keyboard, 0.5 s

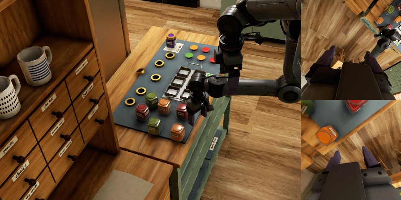R 115 1211 1189, 0 100 0, 76 0 65, 70. L 181 750 894, 0 100 0, -7 0 100, 94. Base. Camera 1333, -6 67 74, 100 8 0

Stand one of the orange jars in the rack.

B -12 -101 15.2
